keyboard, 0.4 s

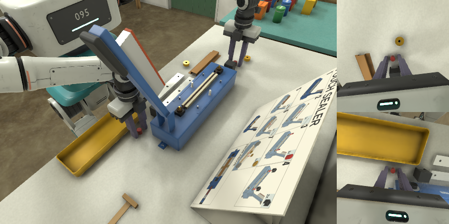R -135 569 426, 0 100 0, 61 0 79, 35. L 255 569 776, 0 100 0, 79 0 -61, 35. Camera 1385, -5 75 66, 100 6 0

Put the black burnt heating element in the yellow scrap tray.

R> d8 r43 w8 e5 L> r31
